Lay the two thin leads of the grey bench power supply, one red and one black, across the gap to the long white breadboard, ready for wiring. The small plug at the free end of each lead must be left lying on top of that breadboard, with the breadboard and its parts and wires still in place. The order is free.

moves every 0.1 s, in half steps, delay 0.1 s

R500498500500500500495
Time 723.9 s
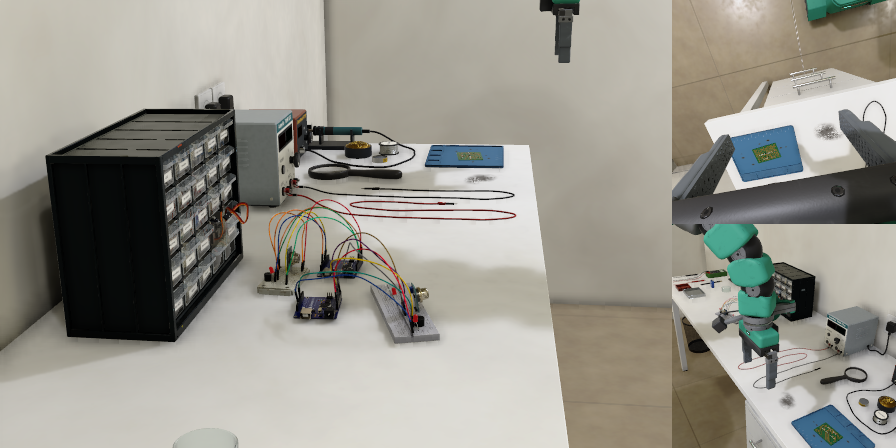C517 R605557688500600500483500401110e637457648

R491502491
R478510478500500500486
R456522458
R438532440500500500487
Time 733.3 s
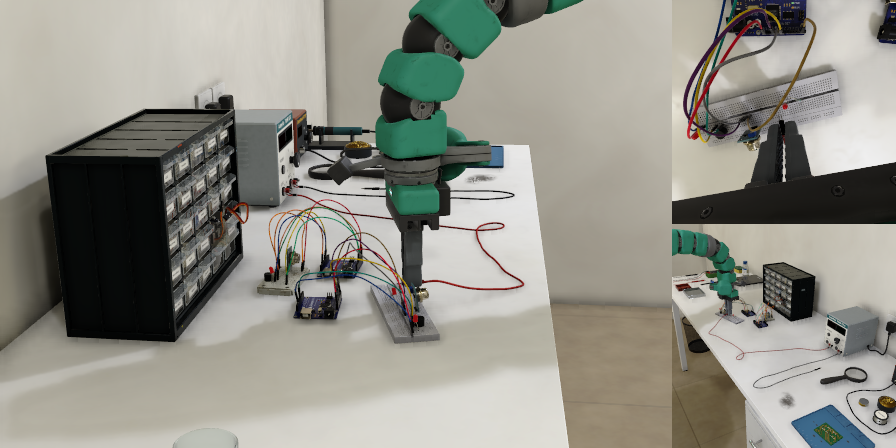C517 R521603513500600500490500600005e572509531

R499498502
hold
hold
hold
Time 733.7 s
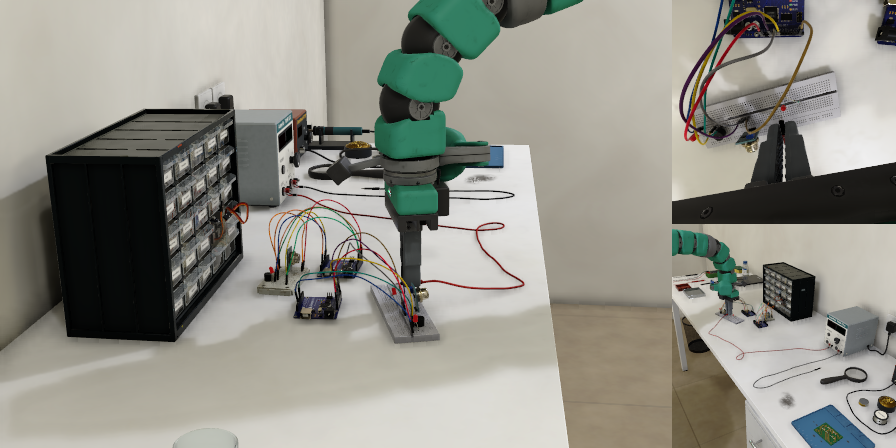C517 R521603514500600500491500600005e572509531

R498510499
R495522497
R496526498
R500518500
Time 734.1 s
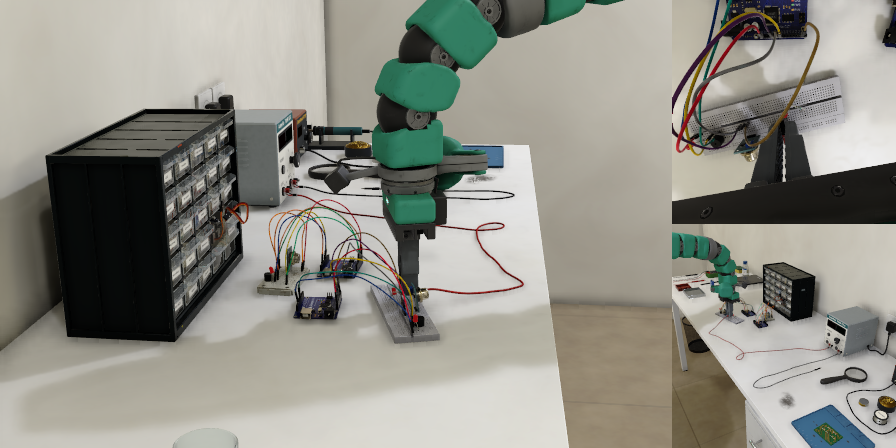C517 R520607514500600500491500600005e571512531

R500506500
R500500500499498502505
hold
R500496500500500500500
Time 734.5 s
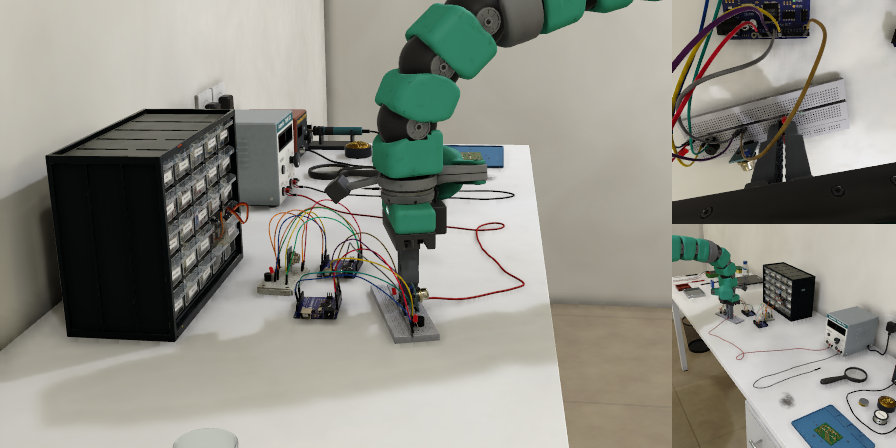C517 R520609514500600500490500599006e571514531

hold
R501496498
hold
hold
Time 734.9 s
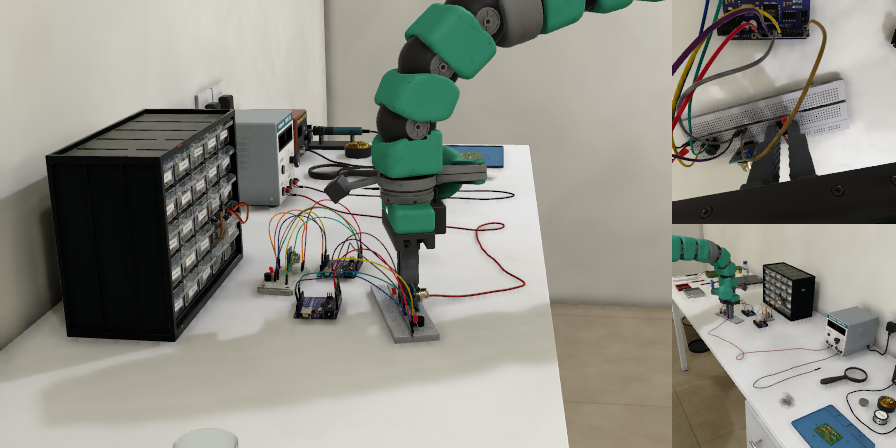C517 R520609514500600500490500600010e571514531

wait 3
R501496498
hold
R501496498
hold
hold
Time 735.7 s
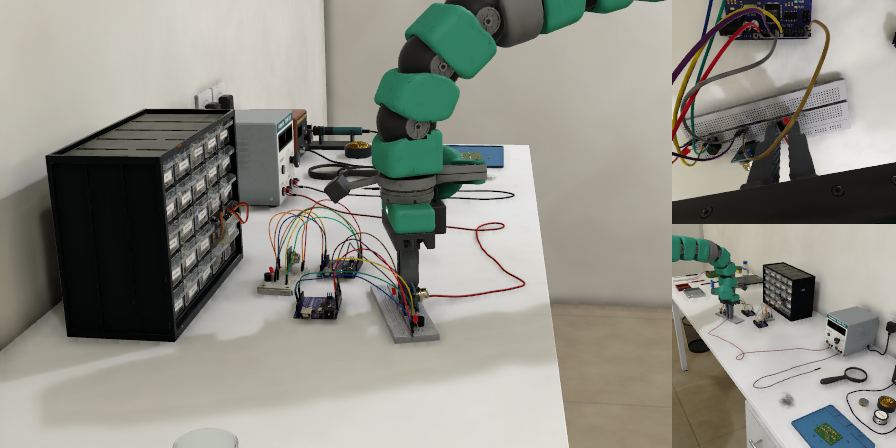C517 R520609513500600500490500600010e571514531

R500476500
R501452503500502500500
R504426518500508500500
R507418539500518500503
R512424573500532500500
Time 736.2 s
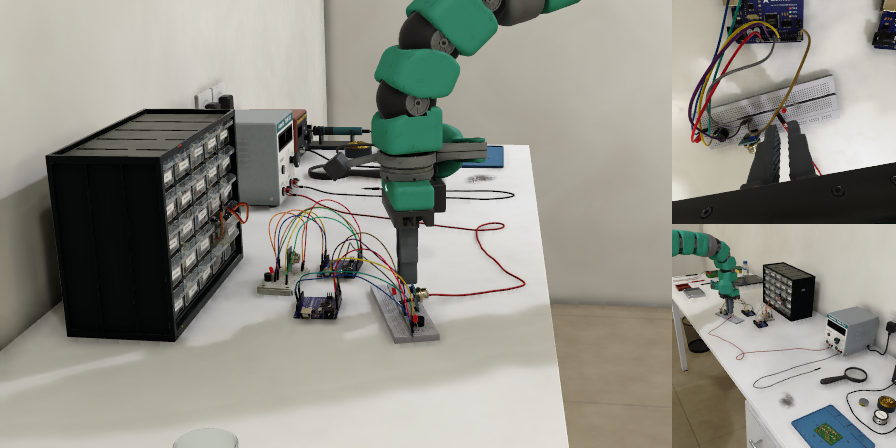C517 R520600515500600500492500600010e572507532

R517436600500544500506
R517452618500546500500
R511464620502542501504
R507476624503536504500
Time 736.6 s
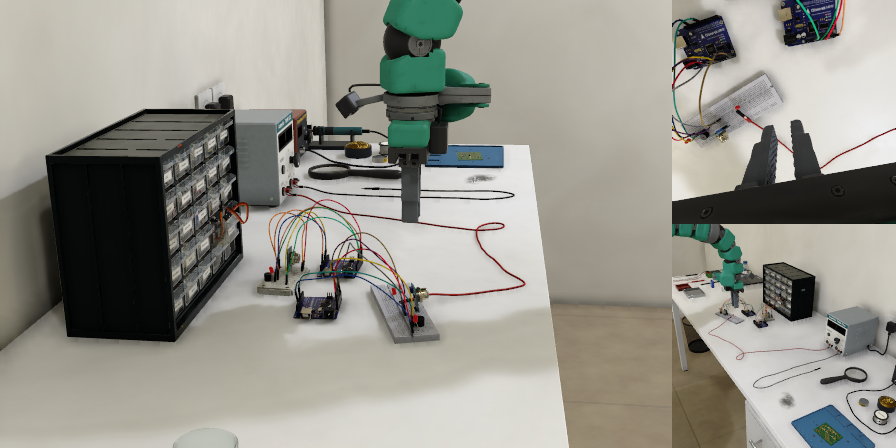C517 R523587534498600499520501598016e575490544

R506484626504532504505
R502490629504530504500
R499490627504526506504
R501496628505524507500
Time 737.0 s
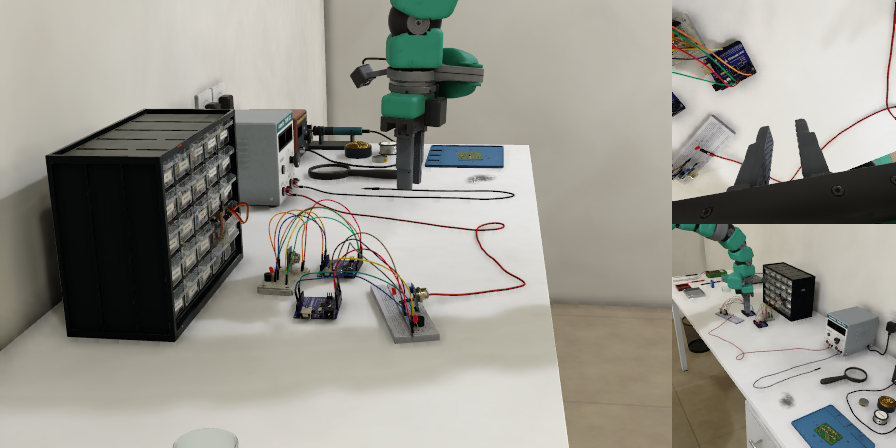C517 R523583561495600502544500590025e577483561

R500498630505522507500
R497504626505520507500
R494508627506516505504
R495512625506514505500
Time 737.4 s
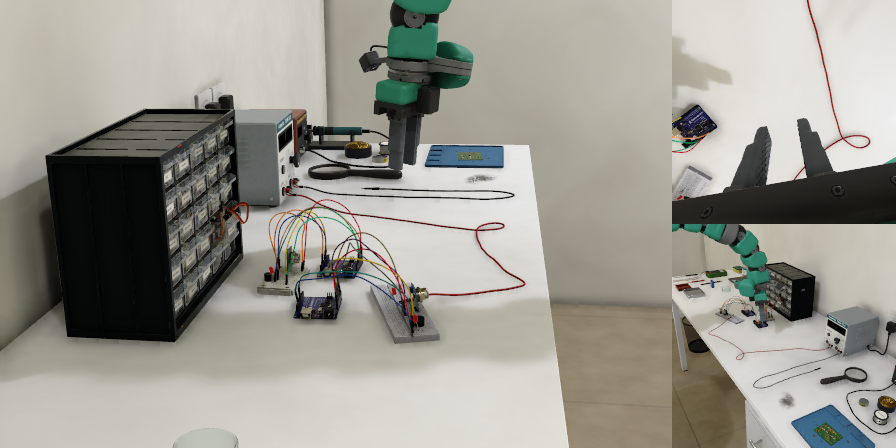C517 R523583588491599506558501581029e578483578

R492514626507512508500
R491516625507508508500
R489520624505504507500
R487524623505502507500
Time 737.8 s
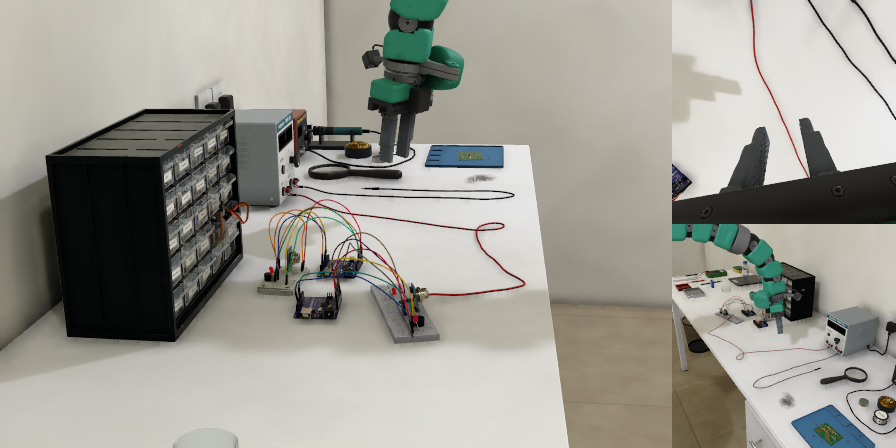C517 R521586615487599511565500576033e579489594

R488528622508502506500
R484530620508502506500
R485540614506500505500
R482546594505500507500
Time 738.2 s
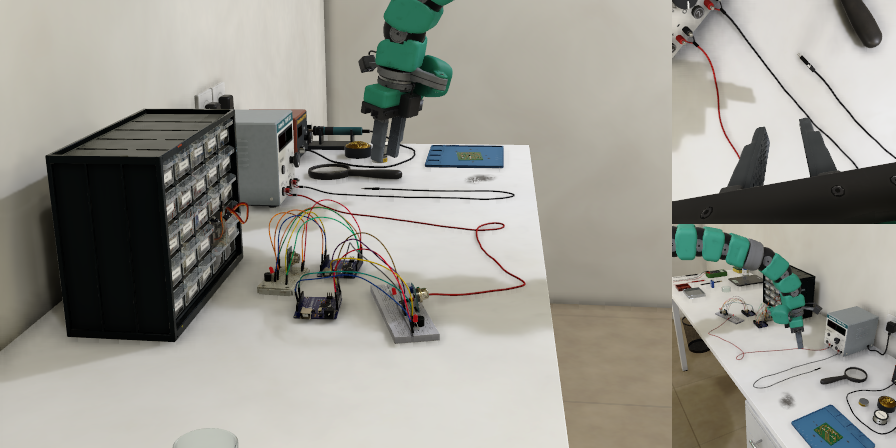C517 R518594644484598515566500575033e578505613

R484558568
R488554537503500504500
R491540518
R495516502
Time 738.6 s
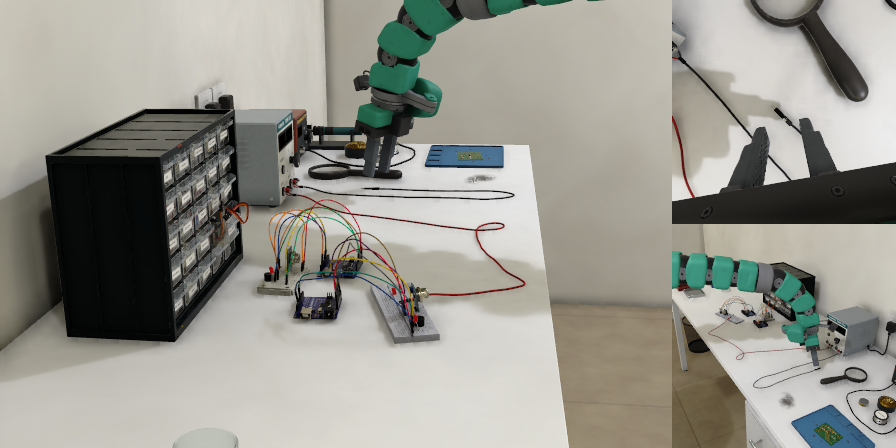C517 R515604657482597516566500575033e577519619

R498504499e500498504
hold
hold
hold
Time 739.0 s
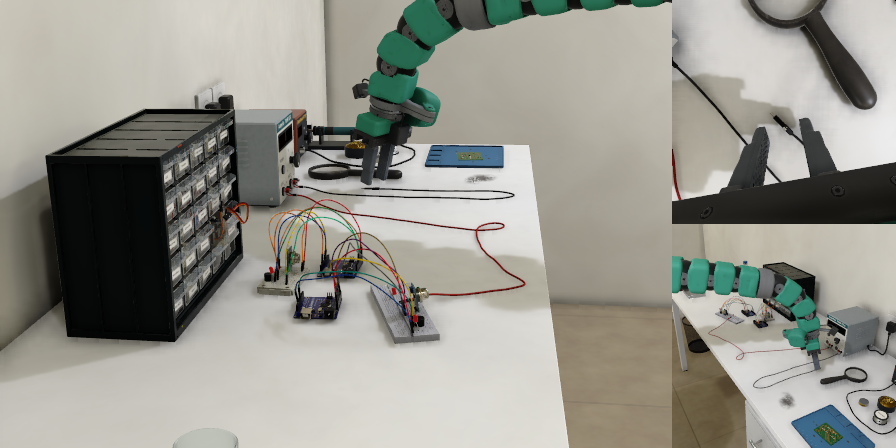C517 R514607657481597517566500575033e577521619

R498500504
R494502504
R494506504
R496506500e502512510
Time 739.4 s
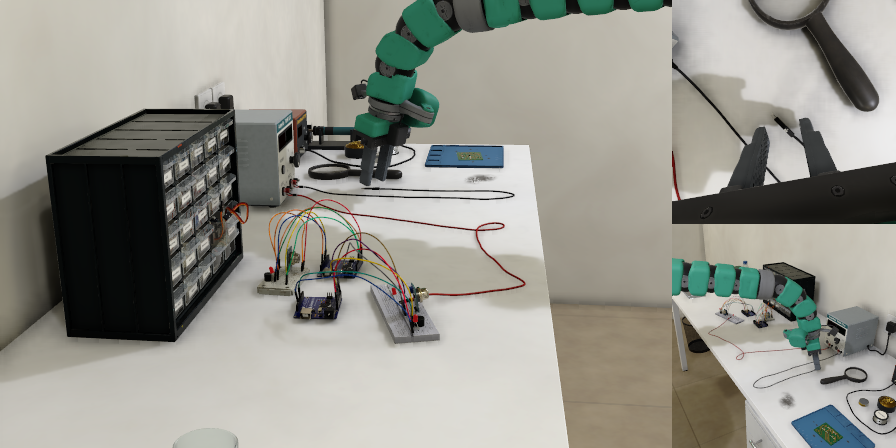C517 R513607658481597517566500575033e577525620

R500510500
R501508498
R501508498
R502506501
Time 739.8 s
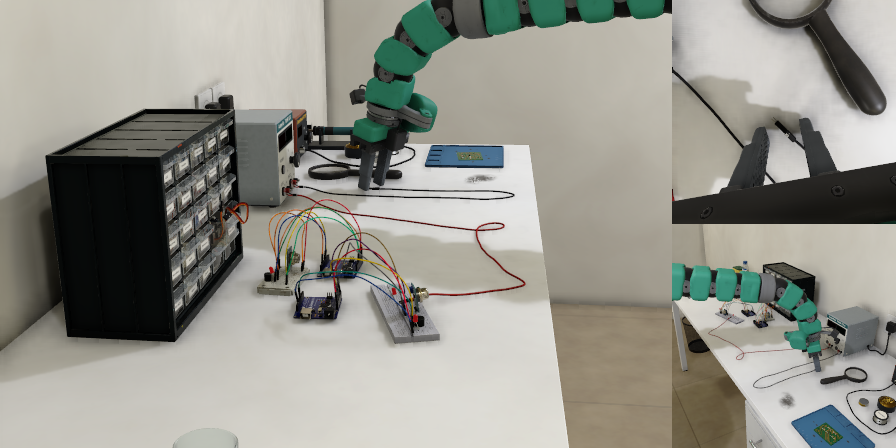C517 R513610658481597517566500575033e577526621

R500506500
R500498500
hold
hold
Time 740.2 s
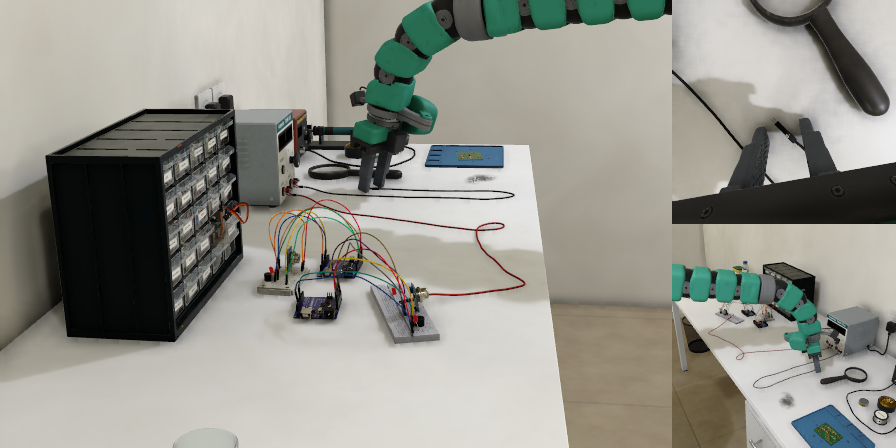C517 R513610658481597517566500575033e577527621

hold
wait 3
R502496501500500500467
hold
hold
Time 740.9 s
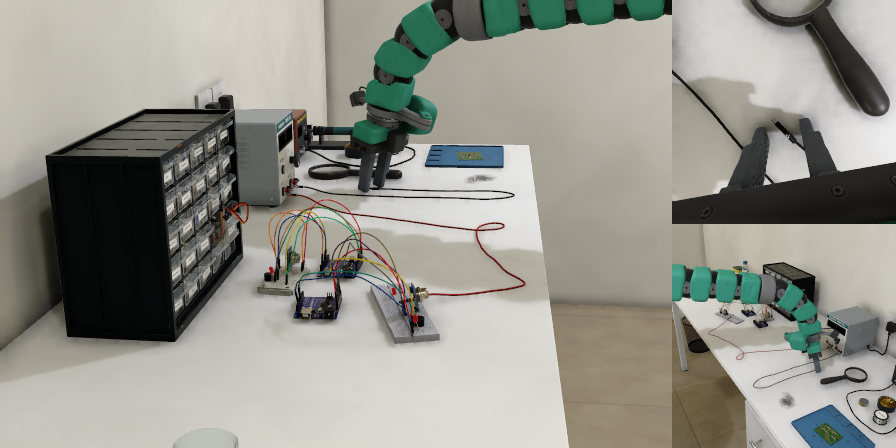C517 R513610658481597517566500575033e577527621

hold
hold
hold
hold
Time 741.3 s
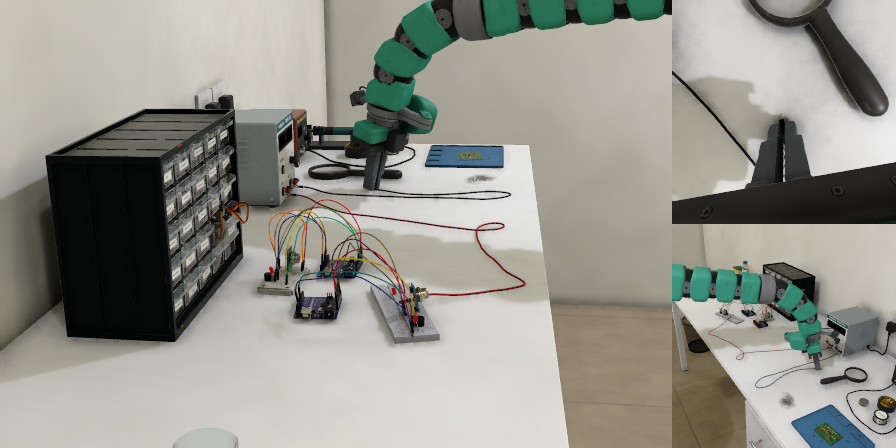C517 R513610658481597517566500575004e577526621

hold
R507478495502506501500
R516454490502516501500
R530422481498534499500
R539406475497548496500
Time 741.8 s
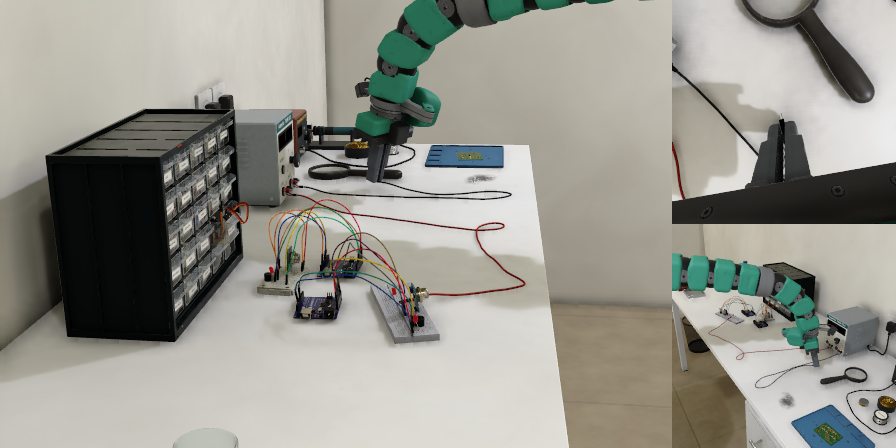C517 R515604657481596519572500569004e577519620

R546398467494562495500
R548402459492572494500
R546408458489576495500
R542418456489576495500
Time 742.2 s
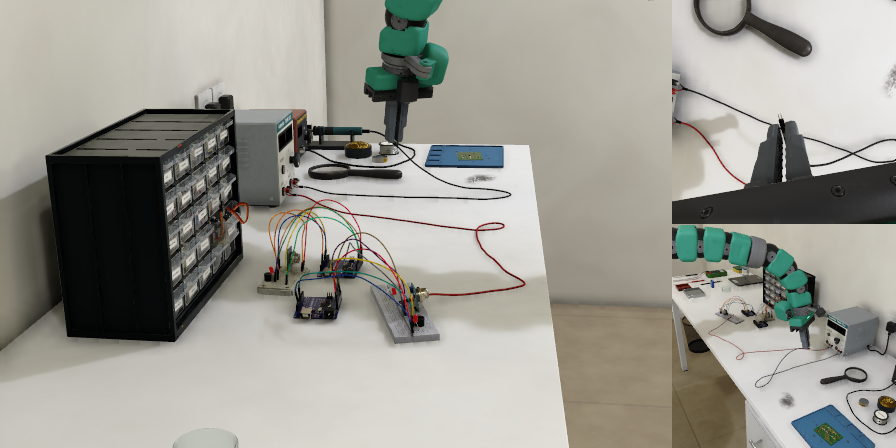C517 R524584649492598520596501529005e579497612

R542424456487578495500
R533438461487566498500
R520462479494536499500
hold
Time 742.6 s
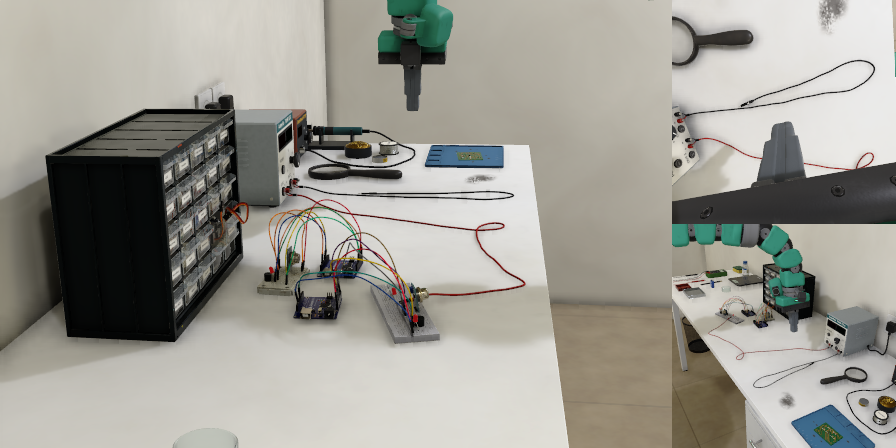C517 R532570640501599513598502480000e582484607

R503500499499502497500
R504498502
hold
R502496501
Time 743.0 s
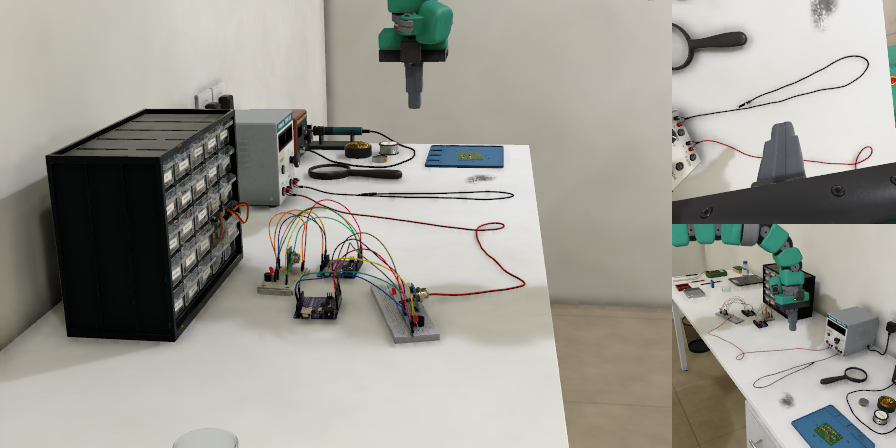C517 R532570640502599513598500479000e582484607

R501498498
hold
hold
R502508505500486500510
